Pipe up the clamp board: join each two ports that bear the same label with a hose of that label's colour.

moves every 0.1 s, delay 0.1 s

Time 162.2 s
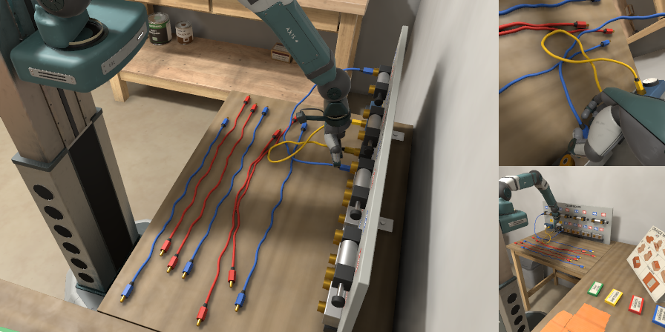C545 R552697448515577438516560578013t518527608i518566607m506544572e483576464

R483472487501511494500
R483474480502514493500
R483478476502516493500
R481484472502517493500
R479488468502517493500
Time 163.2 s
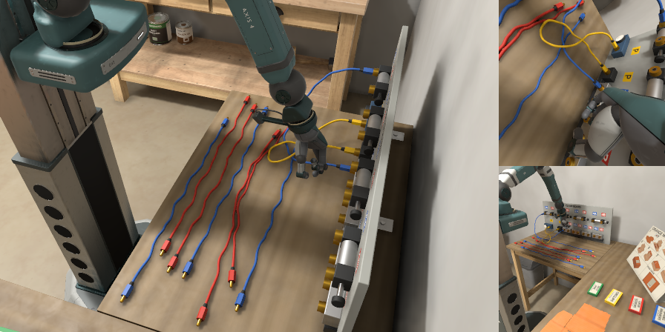C545 R530682420499579439569544557012t518528606i517566608m506543574e471551450

R475502459501517493500
R475501459501517493500
R474501459501517493500
R474502460501517493500
R475503461501517493500
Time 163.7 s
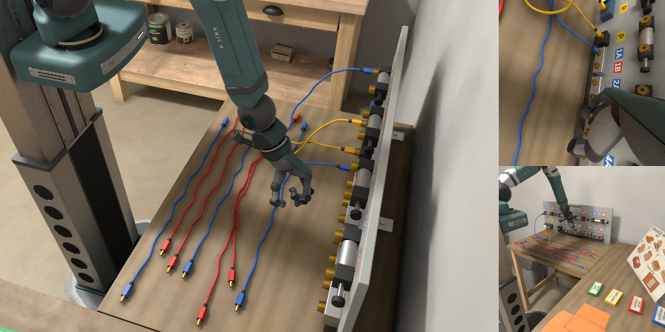C545 R516683399491581443589533532012t518528606i517566608m506543574e465550437

R475506463501517492500
R475509465500517492500
R476511467500516491500
R476513468500516491500
R476516470500516491500
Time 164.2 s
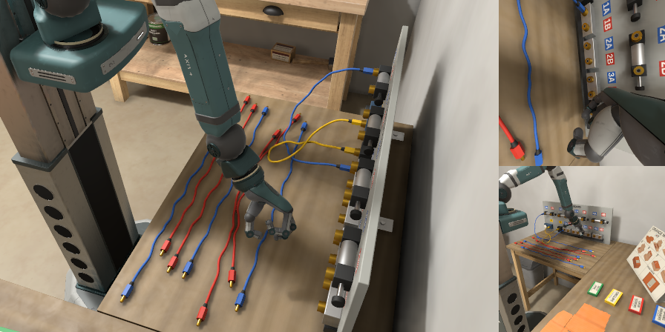C545 R503687380486584448598518502012t518528606i517566608m506543574e459553426

R477517471500516490500
R478520473500515490500
R480523476500513491500
R487525485499508495500
R494524493499503498500
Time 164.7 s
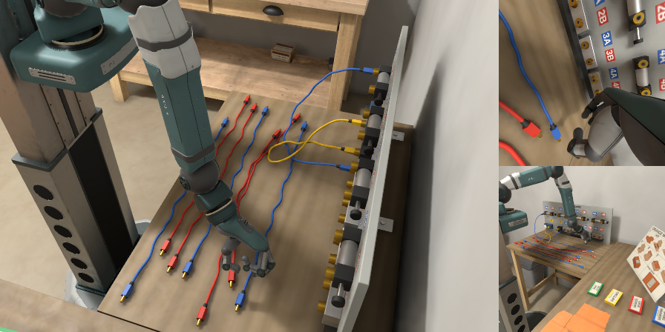C545 R492698367487587452597501476012t518528606i517566608m506543574e455564414

R498516498
hold
hold
hold
hold
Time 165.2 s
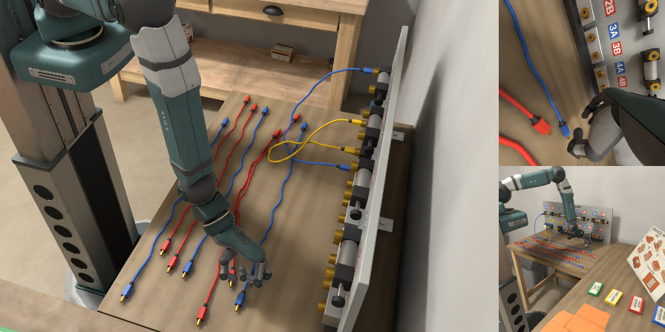C545 R492704366487587451597500475012t518528606i517566608m506543574e455571412

R501504501501498503500
R501508501501496506500
R500511500501495507500
R500512500502495508500
R501513500502495507500
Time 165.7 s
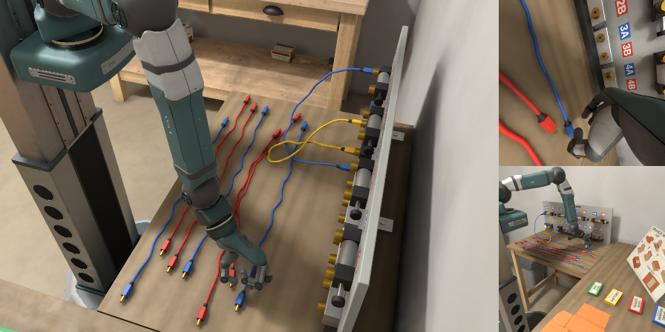C545 R492707366483586452598508480012t518528606i517566608m506543574e456573412

R501515500501496506500
R500515500
R500514501500499501500
R500508500
hold
